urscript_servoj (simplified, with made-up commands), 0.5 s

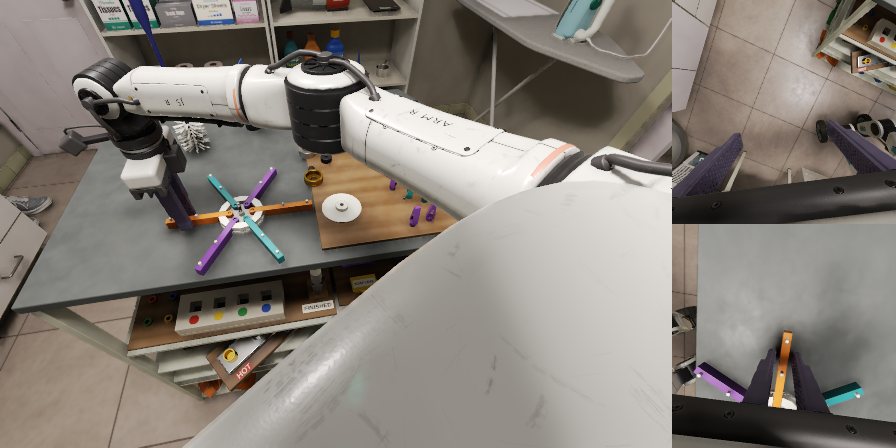R joints 85 6 -89 41 -94 86 158, 614 -93 21, 0 0 -100, 85 -53 0, 25. L joints -10 114 16 95 114 -93 11, 388 483 222, 0 0 -100, 0 -100 0, 128. Torso joints 384. Base. Head -42 50. Camera 127 -52 469, 47 -43 -77, -67 -74 0
right: servoj([1.4788, 0.0970, -1.5580, 0.7193, -1.6355, 1.5030, 2.7497])
right: rq_move(205)
left: servoj([-0.1668, 1.9954, 0.2776, 1.6516, 1.9962, -1.6244, 0.1875])
left: rq_move(0)
set_torso([0.384])
set_base([0.000, 0.000, 0.0000])
set_head([-0.7371, 0.8777])

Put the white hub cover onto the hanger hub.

right: servoj([1.5171, 0.4338, -1.5441, 1.2065, -1.6171, 1.5620, 2.7894])
right: rq_move(160)
set_base([0.000, 0.000, 0.0002])
set_head([-0.7353, 0.8776])
